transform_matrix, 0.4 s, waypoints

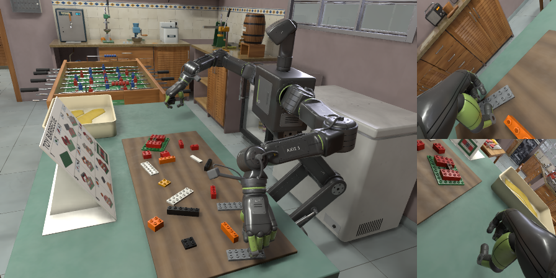R 487 -224 87, 0 0 -100, 94 34 0, 13, tips 17 27 107, 17 67 108, 6 43 74, -10 40 67, -22 39 60. L 383 705 33, 0 -2 -100, -7 -100 2, 10, tips 17 -29 106, 17 -65 108, 7 -44 74, -10 -40 66, -22 -39 60. Base. Camera 606 1221 581, -19 -89 -42, -98 19 4
right matrix: -0.337 0.942 0.004 0.487 0.942 0.337 -0.004 -0.224 -0.006 0.003 -1.000 0.087; gripper: 0.013; thumb: 0.017 0.027 0.107; index: 0.017 0.067 0.108; middle: 0.006 0.043 0.074; ring: -0.010 0.040 0.067; little: -0.022 0.039 0.060
left matrix: 0.998 -0.066 0.003 0.383 -0.066 -0.998 -0.017 0.705 0.004 0.016 -1.000 0.033; gripper: 0.010; thumb: 0.017 -0.029 0.106; index: 0.017 -0.065 0.108; middle: 0.007 -0.044 0.074; ring: -0.010 -0.040 0.066; little: -0.022 -0.039 0.060
base: 0.000 0.000 0.000

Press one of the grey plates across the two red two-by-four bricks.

right matrix: -0.337 0.942 0.004 0.487 0.942 0.337 -0.004 -0.224 -0.005 0.003 -1.000 0.087; middle: 0.006 0.044 0.074; little: -0.021 0.039 0.059
left matrix: 0.998 -0.067 0.013 0.385 -0.067 -0.998 -0.012 0.705 0.014 0.011 -1.000 0.023; thumb: 0.018 -0.029 0.106; index: 0.018 -0.065 0.108; ring: -0.010 -0.040 0.065; little: -0.021 -0.039 0.059
